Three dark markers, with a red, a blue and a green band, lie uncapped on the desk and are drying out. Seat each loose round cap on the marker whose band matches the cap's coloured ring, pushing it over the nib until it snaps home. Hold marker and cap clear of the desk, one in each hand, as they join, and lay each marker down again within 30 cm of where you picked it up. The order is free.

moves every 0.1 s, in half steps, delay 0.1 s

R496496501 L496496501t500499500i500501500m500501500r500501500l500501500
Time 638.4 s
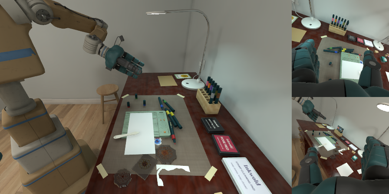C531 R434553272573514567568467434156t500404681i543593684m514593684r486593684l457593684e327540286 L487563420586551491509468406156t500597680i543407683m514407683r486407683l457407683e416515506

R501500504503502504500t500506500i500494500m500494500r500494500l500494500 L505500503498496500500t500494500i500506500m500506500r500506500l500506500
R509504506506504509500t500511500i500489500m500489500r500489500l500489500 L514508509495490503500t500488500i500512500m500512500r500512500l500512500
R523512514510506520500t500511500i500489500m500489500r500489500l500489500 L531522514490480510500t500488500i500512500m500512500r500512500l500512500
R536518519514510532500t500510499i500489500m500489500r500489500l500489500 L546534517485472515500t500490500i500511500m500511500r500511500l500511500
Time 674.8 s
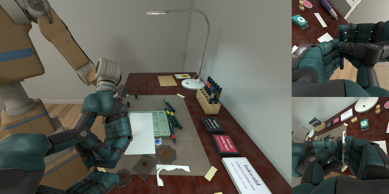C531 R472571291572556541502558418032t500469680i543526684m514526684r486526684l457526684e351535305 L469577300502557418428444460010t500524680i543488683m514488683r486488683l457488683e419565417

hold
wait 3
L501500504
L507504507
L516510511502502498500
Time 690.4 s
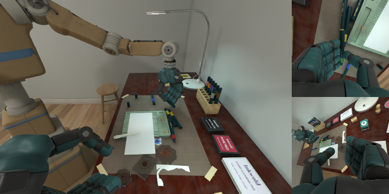C531 R473572291572557541501558418036t500467680i543529684m514529684r486529684l457529684e352533305 L530600408502600492407498462006t500521678i543489682m514489682r486489683l457489682e451531445

L468456390479496496500
L463462387477498496500
L459470386475496499500
L457476386473496499500
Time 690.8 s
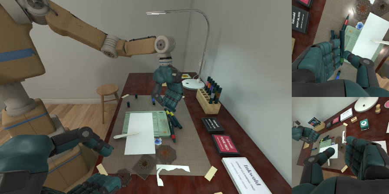C531 R473572291572557541501558418036t500467680i543529684m514529684r486529684l457529684e352533305 L523591383505597477408495460006t500521678i543489682m514489682r486489682l457489682e449535443

L451482387473496499500
L447486388472494501500
L444488391470492504500
L440490392468492504500
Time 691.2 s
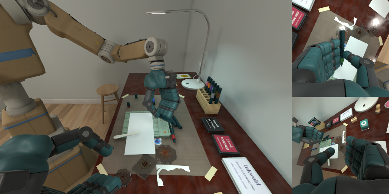C531 R473572291572557541501558418036t500467680i543529684m514529684r486529684l457529684e352533305 L513588357506591459410487457006t500521678i543489682m514489682r486489682l457489682e446541438

L436492392467492507500
L434492395467490510500
L430492395466488515500
L429492400467486517500
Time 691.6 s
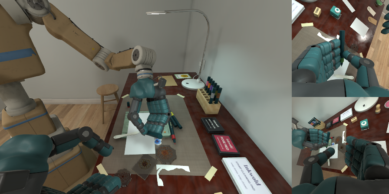C531 R473572291572557541501558418036t500467680i543529684m514529684r486529684l457529684e352533305 L498587330504577436416468456006t500521678i543489682m514489682r486489682l457489682e437552430

L428492404467486519500
L430488412469486520500
L437486429475488519500
L449482447480490514500
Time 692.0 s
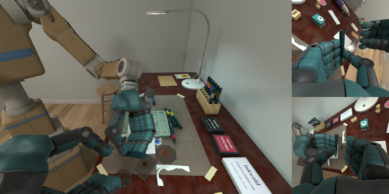C531 R473572291572557541501558418036t500467680i543529684m514529684r486529684l457529684e352533305 L485585312502563423426449456006t500521678i543489682m514489682r486489682l457489682e430558425

L463484467487494509500
L474486483
L487492494
L493494497
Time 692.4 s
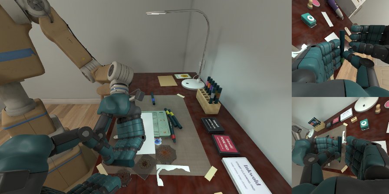C531 R473572291572557541501558418036t500467680i543529684m514529684r486529684l457529684e352533305 L478583305502558418431442457006t500521678i543489682m514489682r486489682l457489682e424562421

hold
L496496501
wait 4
L498496500
L500498500
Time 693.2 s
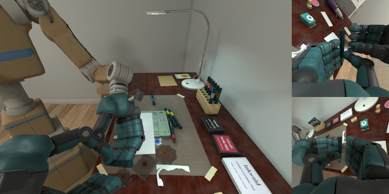C531 R473572291572557541501558418036t500467680i543529684m514529684r486529684l457529684e352533305 L478583305502558418431442457006t500521678i543489682m514489682r486489682l457489682e424562421

hold
hold
hold
L491490498
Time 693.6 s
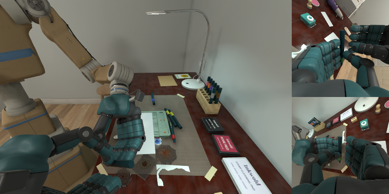C531 R473572291572557541501558418036t500467680i543529684m514529684r486529684l457529684e352533305 L478583305502558418431442457006t500521678i543489682m514489682r486489682l457489682e424562421

L485486495
L477480488
L475478485
L475476487
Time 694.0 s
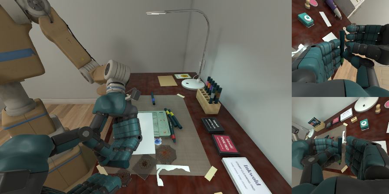C531 R473572291572557541501558418036t500467680i543529684m514529684r486529684l457529684e352533305 L475580303502558418431442457006t500521678i543489682m514489682r486489682l457489682e423563420

L477480488
L482484493
L489488496
L494494499
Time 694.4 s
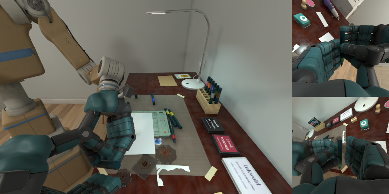C531 R473572291572557541501558418036t500467680i543529684m514529684r486529684l457529684e352533305 L471577301502558418431442457006t500521678i543489682m514489682r486489682l457489682e421564418

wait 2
Rt500505500i500495500m500495500r500495500l500495500
Lt500489497i500506498m500506498r500506498l500506498
Rt500505500i500495500m500495500r500495500l500495500
Rt500505500i500495500m500495500r500495500l500495500
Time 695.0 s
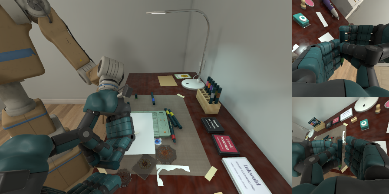C531 R473572291572557541501558418030t500470680i543526684m514526684r486526684l457526684e353533305 L471577301501558418431442458006t500521679i543489682m514489682r486489683l457489682e421564417

Rt500505500i500495500m500495500r500495500l500495500
Rt500505500i500495500m500495500r500495500l500495500 Lt500487496i500506498m500506498r500506498l500506498
Rt500505500i500495500m500495500r500495500l500495500
Rt500505500i500495500m500495500r500495500l500495500
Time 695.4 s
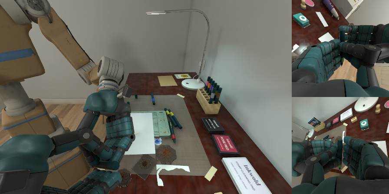C531 R473572291572557541501558418019t500475680i543520684m514520684r486520684l457520684e352533305 L471577301501558418431442458006t500522679i543490683m514490683r486490683l457490683e421564417

Rt500505500i500495500m500495500r500495500l500495500
Rt500500501i500499500m500499500r500499500l500499500
Rt500508497i500497498m500497498r500497498l500497498
Rt500516493i500494497m500494497r500494497l500494497 Lt500486495i500508497m500508497r500508497l500507497
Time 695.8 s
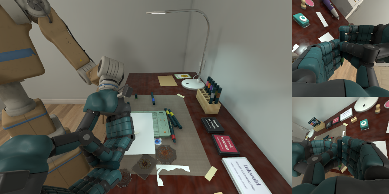C531 R473572291572557541501558418014t500477681i543517684m514517684r486517684l457517684e352533305 L471577301502558418431442457006t500521679i543490683m514490683r486490683l457490683e421564417

Rt500523489i500491496m500491496r500491496l500491496
Lt500484494l500508497
Rt500521491i500490497m500490497r500490497l500490497
Lt500483493i500508497m500508497r500508497
hold
Lt500482492i500509496m500509496r500509496l500509496
